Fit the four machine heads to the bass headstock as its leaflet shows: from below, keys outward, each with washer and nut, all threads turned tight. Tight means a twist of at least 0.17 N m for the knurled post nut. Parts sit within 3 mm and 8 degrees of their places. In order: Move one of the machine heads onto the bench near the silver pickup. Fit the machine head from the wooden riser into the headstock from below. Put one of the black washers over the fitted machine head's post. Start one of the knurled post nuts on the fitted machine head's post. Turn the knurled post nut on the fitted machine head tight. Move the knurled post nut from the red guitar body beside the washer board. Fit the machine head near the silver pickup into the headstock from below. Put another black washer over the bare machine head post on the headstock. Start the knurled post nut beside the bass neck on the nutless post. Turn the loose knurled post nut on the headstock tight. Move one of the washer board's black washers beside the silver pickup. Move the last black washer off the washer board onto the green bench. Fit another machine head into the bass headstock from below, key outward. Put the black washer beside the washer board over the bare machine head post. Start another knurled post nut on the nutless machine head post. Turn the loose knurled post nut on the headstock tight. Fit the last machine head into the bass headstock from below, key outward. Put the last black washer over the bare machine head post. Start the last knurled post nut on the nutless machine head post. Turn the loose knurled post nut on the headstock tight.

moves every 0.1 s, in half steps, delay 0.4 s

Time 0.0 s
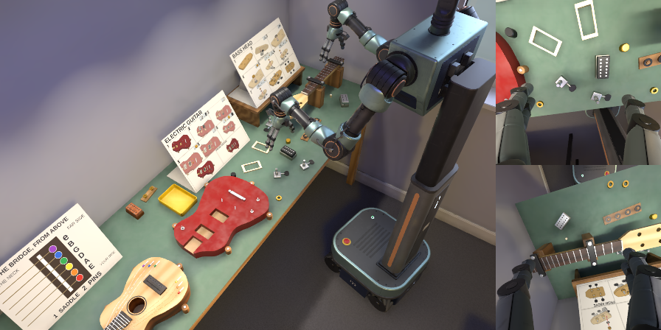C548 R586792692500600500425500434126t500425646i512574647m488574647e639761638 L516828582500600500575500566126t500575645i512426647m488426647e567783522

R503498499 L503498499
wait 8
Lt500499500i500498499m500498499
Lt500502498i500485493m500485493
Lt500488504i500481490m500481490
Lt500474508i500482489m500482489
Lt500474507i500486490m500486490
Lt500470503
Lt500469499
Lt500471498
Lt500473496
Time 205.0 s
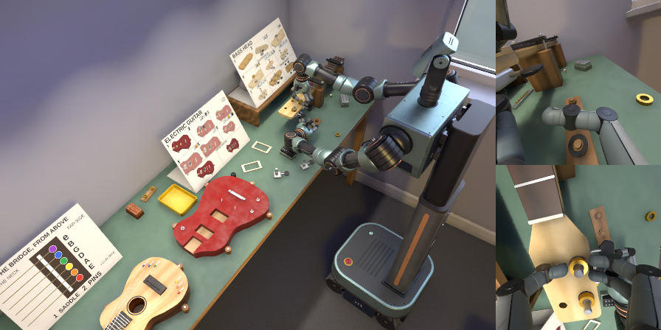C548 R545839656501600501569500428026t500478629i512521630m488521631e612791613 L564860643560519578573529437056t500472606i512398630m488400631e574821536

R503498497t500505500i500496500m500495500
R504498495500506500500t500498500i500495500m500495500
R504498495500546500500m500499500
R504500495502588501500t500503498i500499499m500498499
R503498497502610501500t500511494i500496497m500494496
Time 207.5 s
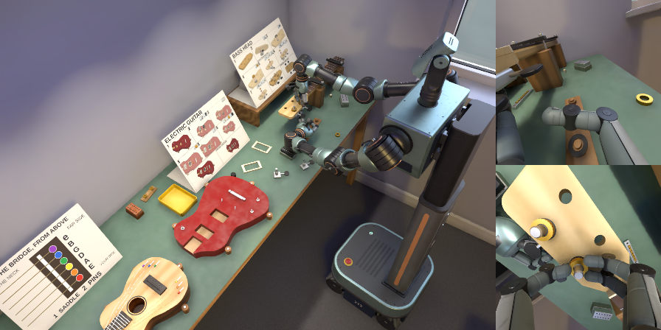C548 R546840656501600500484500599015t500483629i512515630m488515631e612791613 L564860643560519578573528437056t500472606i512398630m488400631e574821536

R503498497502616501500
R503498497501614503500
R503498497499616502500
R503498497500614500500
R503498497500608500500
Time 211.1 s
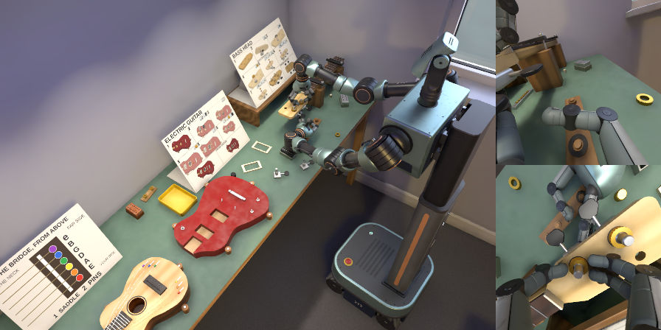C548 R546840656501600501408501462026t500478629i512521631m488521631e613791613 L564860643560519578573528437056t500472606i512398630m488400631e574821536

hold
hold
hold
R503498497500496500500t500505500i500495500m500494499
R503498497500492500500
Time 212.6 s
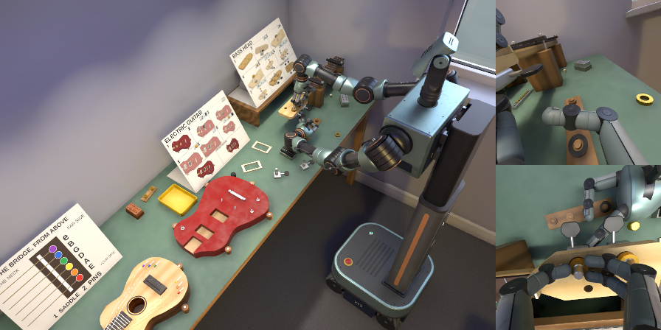C548 R546840656501600500426501433016t500482628i512515630m488515630e613791613 L564860643560519578573528437056t500472606i512398630m488400631e574821536

R503496499500616500500
R503496499502616501500t500513493m500488494
R503498497502616501500
R503498497500618500500t500512493i500490494m500489494
R503498497500616500500t500511494i500490495m500490494
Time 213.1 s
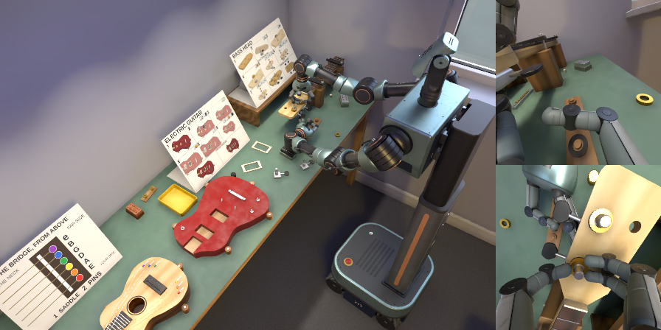C548 R546840656501600500405501532016t500483629i512515630m488515630e613791613 L564860643560519578573528437056t500472606i512398630m488400631e574821536

R505498497502618501500i500491495
R505498497502616501500t500510495m500491495
R505498497500616500500
R505498497500618500500i500492496
R505498497502616501500
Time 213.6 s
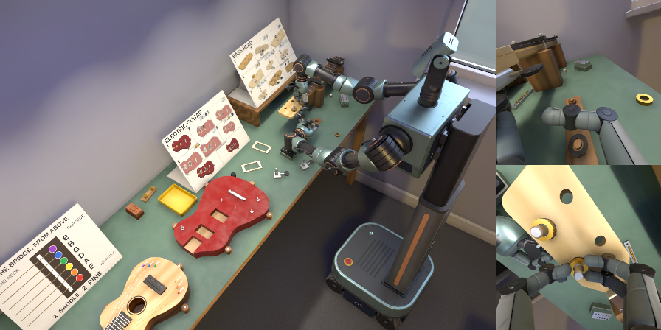C548 R545840656501600500482500598016t500482629i512515631m488515631e612791613 L564860643560519578573528437056t500472606i512398630m488400631e574821536

R508498496500616500500
R509496492500618500500i500497497m500488494
R509496490500618500500t500508496i500499499m500489495
R510498489500608500500i500502500m500488494
R508498488500570500500t500509495i500501501m500486493
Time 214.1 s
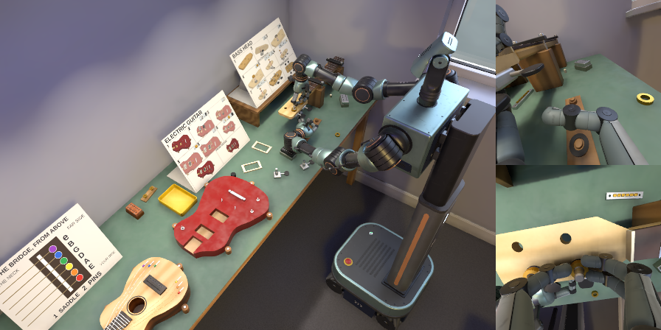C548 R545840657501600501577499564014t500483629i512511630m488517631e612790613 L564860643560519578572529437056t500472606i512398630m488400631e574821536

R504500489500528500500i500503503
R504500489t500509496i500504504m500487494
Rt500508496i500505504m500488495
Ri500506504m500489495
Rt500506497i500505503m500491496
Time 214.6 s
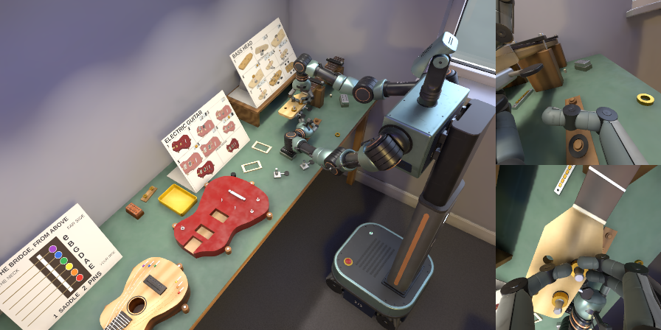C548 R546839657501600501599500486012t500483629i512507627m488517631e613791614 L564860643560519578573529438056t500472606i512397629m488400631e574821536

Rt500502499i500501501m500497499
R504500489500492500500t500499500i500501500m500501500
R504500489500452500500t500498500i500502500m500502500
R504500489498410499500t500497500i500504500m500503500
R502500488498388499500t500496500i500505500m500505500
R502498488498382499500t500495500i500512502m500503499
R503498490500380500500i500513503m500501499
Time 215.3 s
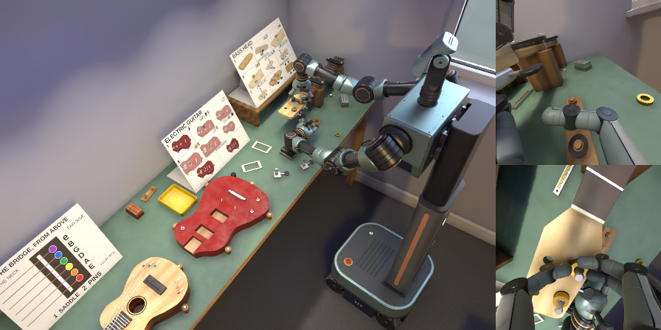C548 R546839657500600501599500487013t500482630i512507627m488518632e613791614 L564860643560519578573528437056t500472606i512397629m488400631e574821536

R504498493500390500500t500499500i500513504
R503498497500432500500t500501500i500504502m500499500
R503496497500474500500i500499501
hold
hold
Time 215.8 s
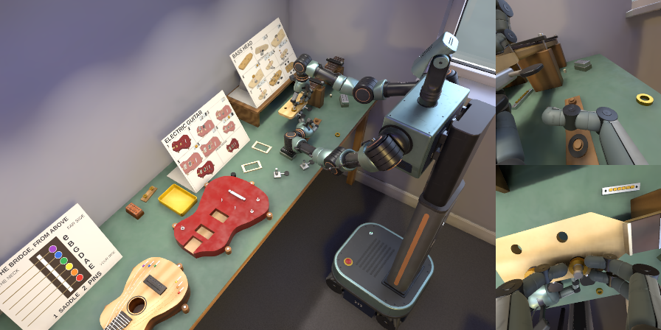C548 R545840656500600500568500574027t500476630i512518628m488522631e613791613 L564860643560519578573528437056t500472606i512397629m488400631e574821536

R503496497500496500500t500504500i500496500m500496500
R503498497500494500500t500505500i500495500m500495500
R503498497502496501500i500495500m500495500
R503498497502506501500t500498500i500495500m500495500
R505498497500542500500i500495500m500495500
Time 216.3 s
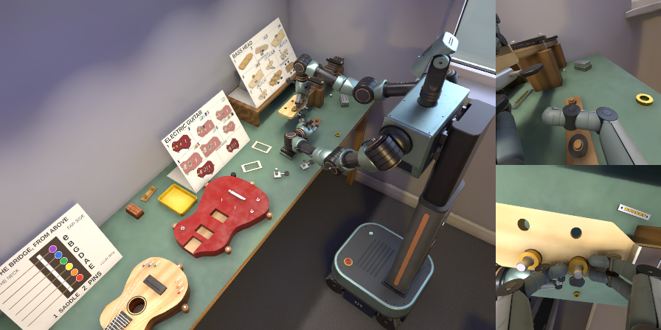C548 R546840656501600500543500590027t500477629i512521631m488521631e613791613 L564860643560519578573528437056t500472606i512397629m488400631e573821536

R505498497500582500500t500499500i500499500m500499500
R504498495500600500500t500507497i500497498m500496498
R502498494502604501500t500514493i500492495m500492495
R501496496502608501500t500516491i500489493m500488493
R504496495500600500500i500489493
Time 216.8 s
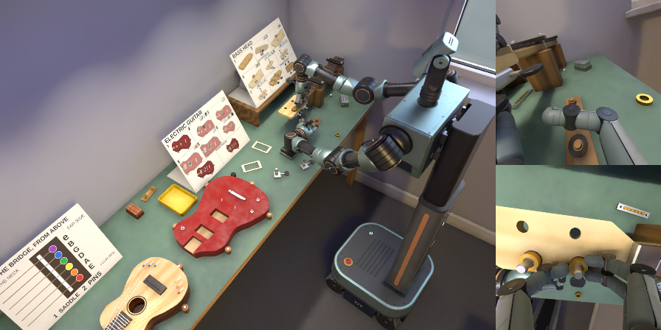C548 R546840656501600500551499586019t500479630i512515631m488515631e613791613 L564860643560519578572528437056t500472606i512397629m488400631e573821536

R504496493500562500500t500516492i500488493m500484491
R505496491500526500500i500490494m500483491
Rt500516491m500482491
hold
Rt500512493i500494496m500486493
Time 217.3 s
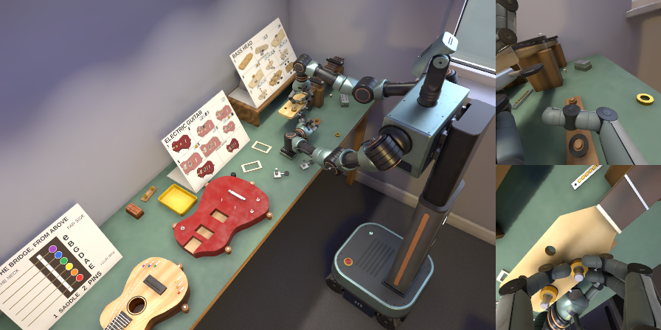C548 R545840657501600500599499511015t500482629i512511630m488516631e613791614 L564860643560519578572529437056t500472606i512397629m488400631e574821536

Rt500504498i500498499m500495498
R504496489t500499500i500501500m500501500
R504494489t500498500i500502500m500502500
Rt500496500i500504500m500504500
Rt500496500i500505500m500504500
R503496490500492500500t500496500i500511501
R503498490500456500500t500499500i500513501m500501499
R502498492500418500500i500509501
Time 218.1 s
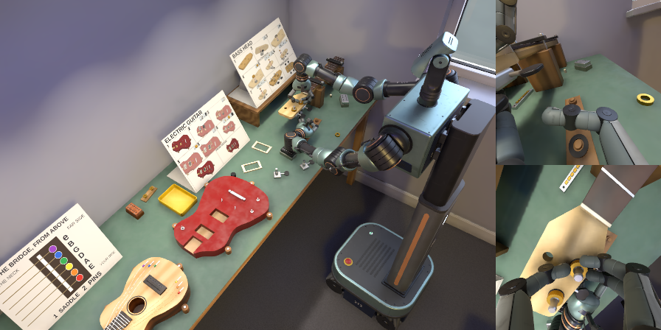C548 R546840657501600500600499499016t500481629i512510630m488518632e613791614 L564860643560519578573529438056t500472606i512397629m488400631e574821536

R503498497500402500500i500502500
R503496497500398500500i500499500
R503496497500396500500
R503496497500402500500
R503496497500438500500
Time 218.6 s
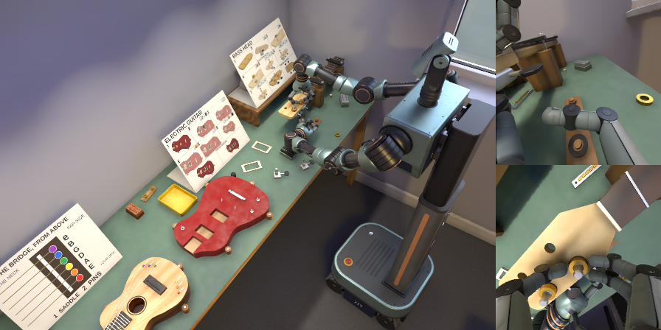C548 R546840656501600500596499529027t500477629i512522630m488521631e613791613 L564860643560519578573528437056t500472606i512397629m488400631e574821536

R503496497500478500500
hold
hold
R503496497500496500500t500504500i500496500m500496500
R503496497500494500500t500505500m500495500
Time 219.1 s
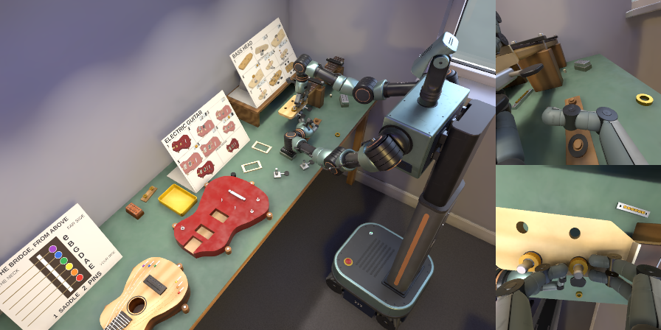C548 R545840656501600500544499590027t500477629i512521630m488521631e612791613 L564860643560519578573528437056t500472606i512397629m488400631e574821536

Ri500495500m500495500
R505498497501504503500t500498500i500495500m500495500
R505498497502542501500t500498500i500495500m500495500
R505500497500582500500i500495500m500499500
R503498497500602500500t500504499i500499500m500498499
